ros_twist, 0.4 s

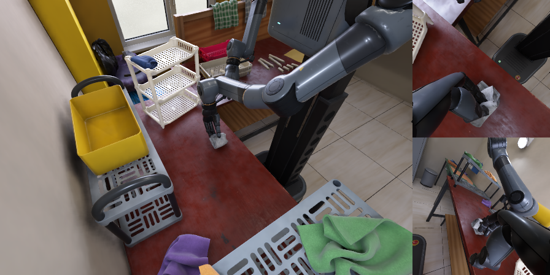R 187 -224 132, 16 20 -97, 63 74 25, 52, tips 17 13 124, 27 81 125, 6 81 125, -16 81 121. L 347 -88 55, 11 76 -64, 10 64 76, 2, tips 17 -33 125, 24 -52 125, 6 -52 125, -13 -48 121. Base. Camera 666 444 743, -29 -59 -75, -88 47 -3

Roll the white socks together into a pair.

right_twist: {linear: {x: 0.000, y: 0.000, z: 0.000}, angular: {x: 0.00, y: 0.00, z: 0.00}}
right_gripper: {position: 0.052}
right_thumb: {thumb_x: 0.000, thumb_y: 0.000, thumb_z: 0.000}
right_index: {index_x: 0.000, index_y: 0.000, index_z: 0.000}
right_middle: {middle_x: 0.000, middle_y: 0.000, middle_z: 0.000}
right_ring: {ring_x: 0.000, ring_y: 0.000, ring_z: 0.000}
left_twist: {linear: {x: 0.000, y: -0.008, z: -0.001}, angular: {x: 0.11, y: -0.01, z: -0.01}}
left_gripper: {position: 0.000}
left_thumb: {thumb_x: 0.000, thumb_y: 0.000, thumb_z: 0.000}
left_index: {index_x: 0.000, index_y: 0.000, index_z: 0.000}
left_middle: {middle_x: 0.000, middle_y: 0.000, middle_z: 0.000}
left_ring: {ring_x: 0.000, ring_y: 0.000, ring_z: 0.000}
cmd_vel: {linear: {x: 0.000, y: 0.000}, angular: {z: 0.000}}
